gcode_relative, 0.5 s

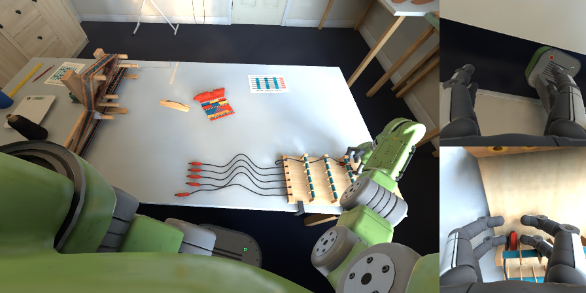R 544 -470 750, 0 0 -100, -99 -13 0, 23, tips 18 -20 130, 18 20 131, -18 19 130, -18 -19 130. L 95 498 821, 0 0 -100, 37 -93 0, 126, tips 18 74 147, 18 -74 147, -18 -74 147, -18 74 147. Base. Camera 98 15 1460, 50 12 -86, 23 -97 0

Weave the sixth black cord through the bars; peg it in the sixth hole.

T1 G91 G1 X0.0 Y0.0 Z0.0 A0.0 B0.0 C0.0 S8.4
T1 M100 (thumb) 0.0 5.8 0.1
T1 M100 (index) 0.0 -9.5 -0.1
T1 M100 (middle) 0.0 -7.7 -0.1
T1 M100 (ring) 0.0 8.9 0.1
